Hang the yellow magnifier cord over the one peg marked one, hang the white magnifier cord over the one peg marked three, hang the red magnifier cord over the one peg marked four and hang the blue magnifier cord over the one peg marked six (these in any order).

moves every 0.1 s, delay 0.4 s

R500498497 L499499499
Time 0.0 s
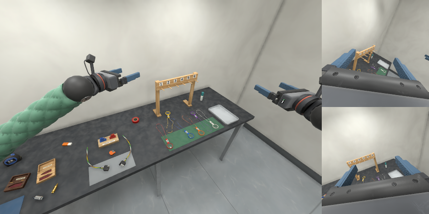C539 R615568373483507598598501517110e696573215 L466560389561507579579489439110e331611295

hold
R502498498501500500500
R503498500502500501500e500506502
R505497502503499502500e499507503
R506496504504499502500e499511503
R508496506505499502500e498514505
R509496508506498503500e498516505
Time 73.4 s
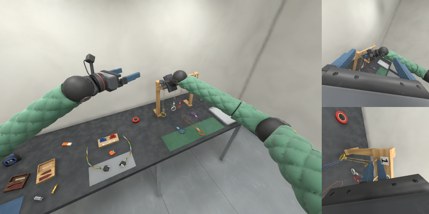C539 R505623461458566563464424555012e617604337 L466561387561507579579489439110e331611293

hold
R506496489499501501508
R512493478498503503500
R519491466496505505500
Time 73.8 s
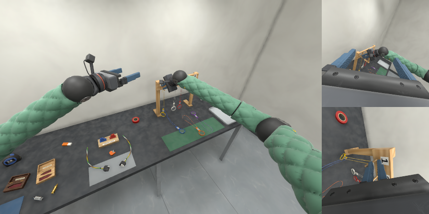C539 R505623461458566563464424555012e617604337 L466561387561507579579489439110e331611293

R523491460494507507500
R524501463493510509500 L502498498
R523515468492511510500
R521525476491511510500
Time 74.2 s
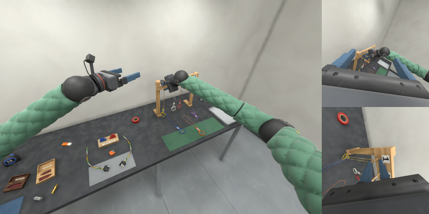C539 R507622457458566563466425556020e621604334 L466561387561507579579489439110e331611293

R521529481491512510500
R521531482491512511500 L500499499
R522531481491512511500
R521530481492512510500
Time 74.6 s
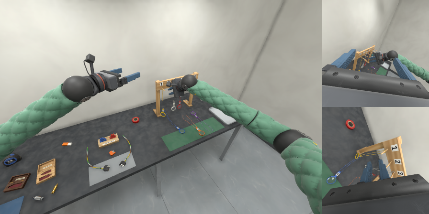C538 R516623442458566562484427567020e632611325 L466561387561507579579489439110e331611294

R521531481492512510500
R521530482491512511500
R521530483491512511500
R521532483492512510500 L501499499
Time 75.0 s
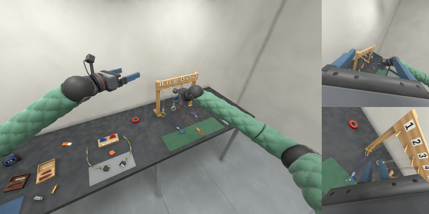C539 R525636434458568560508437577020e638621314 L466561387562507578579489439110e331611293

R521532482492512510500
R521531482491512511500
R520530483492511511500
R516533486491512511500
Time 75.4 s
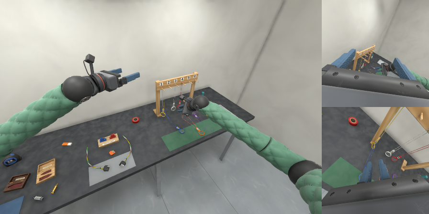C538 R533648428458569559528448581020e642630303 L465561388561507579579489439110e330611294

R510534493491512510500
R502538502492512510500
R495540510492512510500
R490541516492512510500
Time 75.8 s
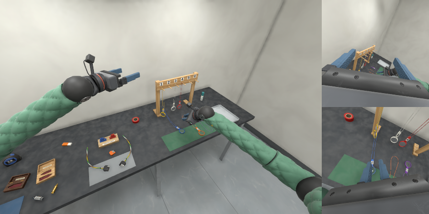C538 R542664420457570557552467579020e645638290 L465561388561507579579489439110e330611294

R487536518493510509500
R489527514495507506500 L501498498
R493518510497505504500
R498508504499503502500
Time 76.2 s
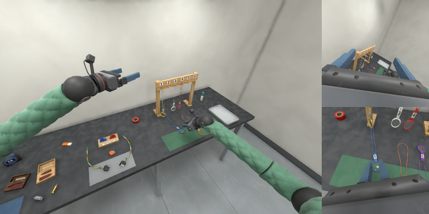C538 R544681421457571556569486571020e639647286 L465561388561507579579489439110e330611294

hold
R502498499 L502498498
hold
L501499499
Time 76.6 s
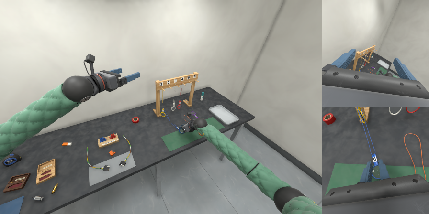C538 R539694427456571555577499563020e629653288 L466561388561507579579489439110e331611294

R500499499
hold
R500499500
hold
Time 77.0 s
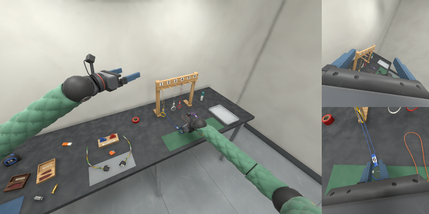C538 R539694428456571555578500563020e628654289 L466561388561507579579489439110e331611294

R500498499
hold
hold
R497502503500501500510
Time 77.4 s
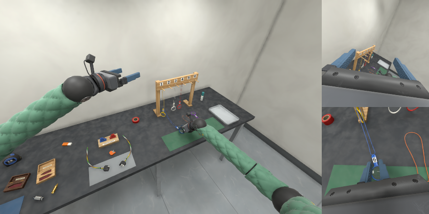C538 R539695428456571555578500563020e628654288 L466561388561507579579489439110e331611294

R494506506
R493508506500501500500
R495508505
R497507502
R500506500
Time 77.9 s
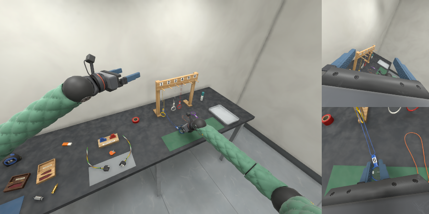C538 R538695429456571555578500562020e627654289 L466561388561507579579489439110e331611294

hold
R501500499
hold
hold
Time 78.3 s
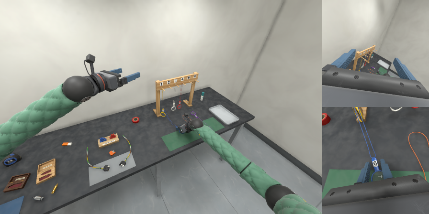C538 R536699431457571556579500562030e623655291 L466561388561507579579489439110e331611294

R500498499500501500479
hold
hold
hold
R501499499
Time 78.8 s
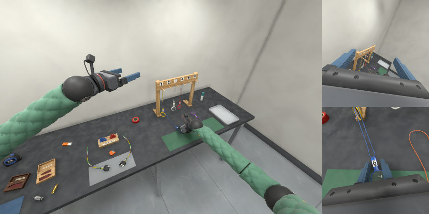C538 R536700431457571556579500562030e623656291 L466561388561507579579489439110e331611294

hold
R501498500500500500494
R500491503
R498483506
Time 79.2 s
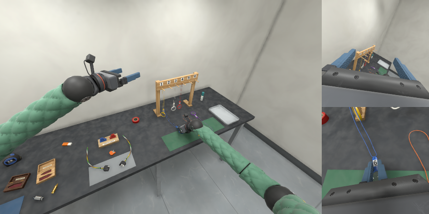C538 R536700431457571556579500561013e623656291 L466561388561507579579489439110e331611294

R497476509
R496471512
R496464515
R496460517
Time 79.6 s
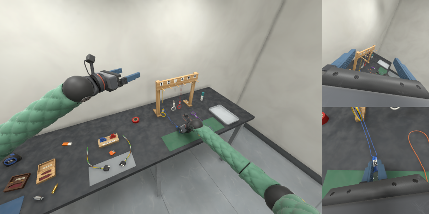C538 R536699432457571556579500561013e623656291 L466561388561507579579489439110e331611294

R499459518
R504462518501501501500
R511464519501502501500
R516469518501503501500
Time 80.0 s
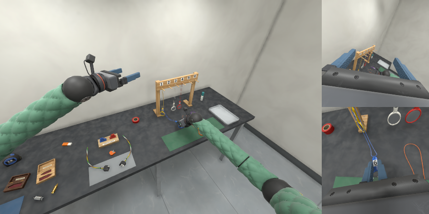C538 R534690436457571556579500561013e622652297 L466561388561507579579489439110e331611294

R521472518501504501500
R524473518502505501500
R526475517502505500500
R527476517502505500500
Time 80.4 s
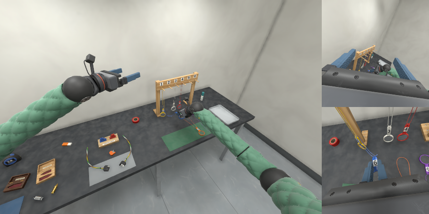C538 R535671446458570557580500560013e622645305 L466561388561507579579489439110e331611294

R527476518501504501500
R527476518501504501500
R525476517502505501500
R526477517502505501500
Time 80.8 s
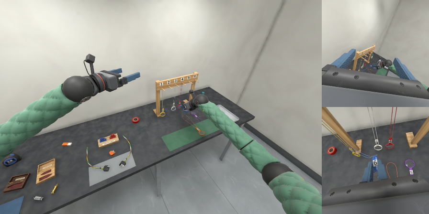C539 R545661454461569561584499554013e624640308 L466561387561507579579489439110e331611294

R527476517501505501500
R526476516501504500500
R524479514501504500500
R520481512501503500500
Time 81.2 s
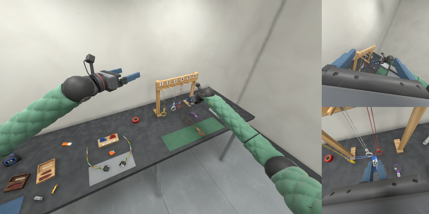C539 R555651462464567565587500549013e626635311 L466561387561507579579489439110e330611293

R518483510501502500500
R517484510
R516485509
R516484509
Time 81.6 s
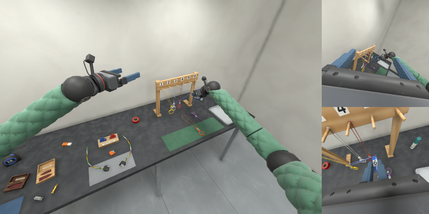C539 R566642469468566568590500543013e628630315 L466561387561507579579489439110e330611293

R516485508
R515485508
R515485509
R516485509
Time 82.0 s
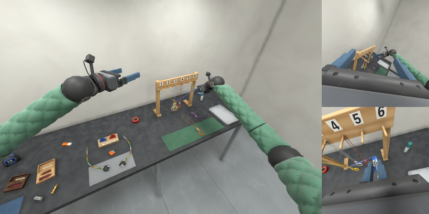C539 R572637474469566569591500542013e628625318 L466561387561507579579489439110e330611293

R515484508
R516485508
R513487506
R511489505
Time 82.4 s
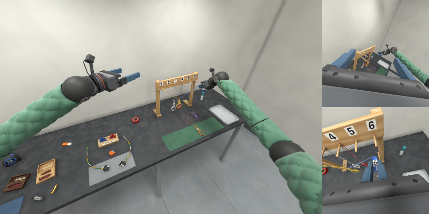C539 R579630478469566569591499542013e629620320 L465561387561507579579489439110e330611293

R506494502
hold
hold
hold
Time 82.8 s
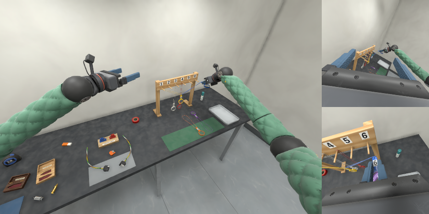C539 R585624482469566569591499542013e629616323 L465561387561507579579489439110e330611293

hold
R502498498
hold
hold
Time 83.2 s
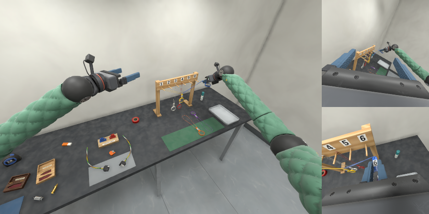C539 R586623483469566569591499542013e629615324 L465561387561507579579489439110e330611293

R501498498
hold
hold
hold
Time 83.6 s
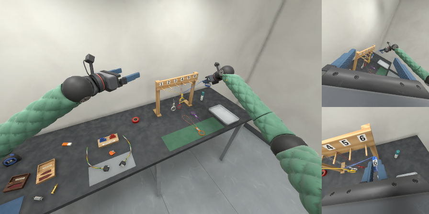C539 R587623483469566569591499542013e630615323 L465561387561507579579489439110e330611293

hold
hold
hold
R500498501
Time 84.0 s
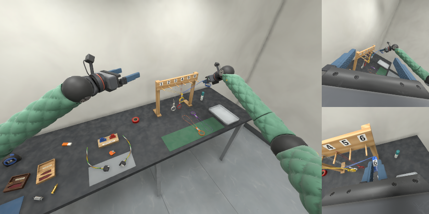C539 R587623483469566569591499542013e630615323 L465561387561507579579489439110e330611293

R499498503
R499498504
R499497504
R499496504
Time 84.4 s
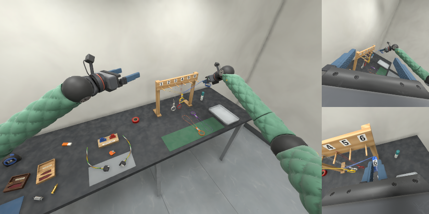C539 R587623483469566569591499542013e630615323 L465561387561507579579489439110e330611293

R499496503
R499495502
R499494500
R500493500
